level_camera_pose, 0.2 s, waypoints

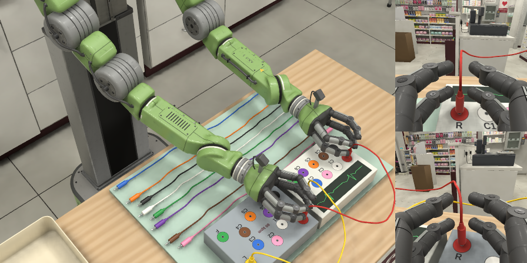R 233 965 633, 81 4 -58, -58 0 -81, 17, tips 18 -16 146, 18 17 147, -18 17 146, -18 -17 147. L 372 965 817, 66 3 -75, -75 -1 -66, 17, tips 18 16 147, 18 -17 146, -18 -17 147, -18 16 147. Base. Camera 1082, -1 75 67, 100 1 0
R558741408581504442442500419017t500500500i500500500m500500500r500500500 L593741454566503425425499434017t500500500i500500500m500500500r500500500 B500500500

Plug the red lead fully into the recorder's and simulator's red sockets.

R558741408581504442442500419012t500504500i500495500m500495500r500505500 L593741454566504425425500434011t500495500i500505500m500505500r500495500
